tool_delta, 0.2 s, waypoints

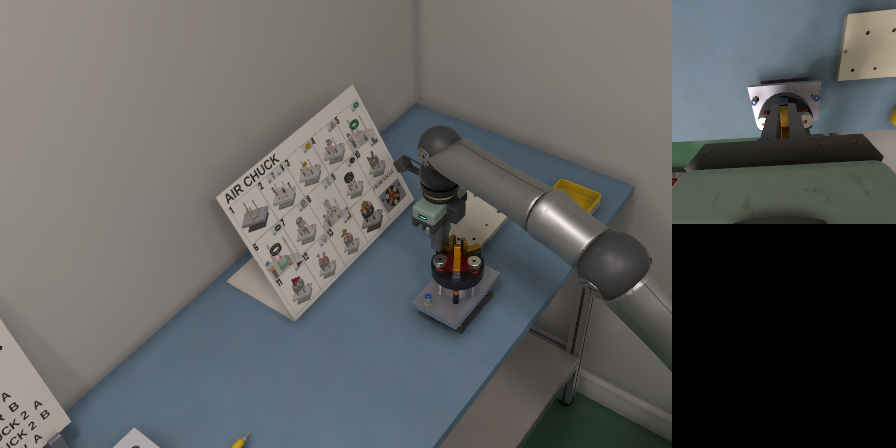R 95 1100 1063, 0 100 -1, 62 1 78, 11. Base. Camera 1256, -6 70 71, 100 9 0

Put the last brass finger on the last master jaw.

R500500503500500500489 B500500500
